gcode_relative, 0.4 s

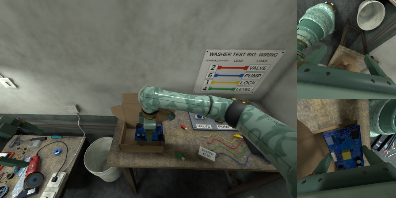R 437 -96 124, 0 2 -100, -97 26 1, 89. L 419 333 206, 0 -42 -91, 100 0 0, 110. Base. Head -13 42. Camera 130 -19 614, 72 -17 -67, -23 -97 0

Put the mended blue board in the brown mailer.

T1 G91 G1 X20.5 Y1.2 Z-46.6 A0.0 B0.0 C0.0 S79.4
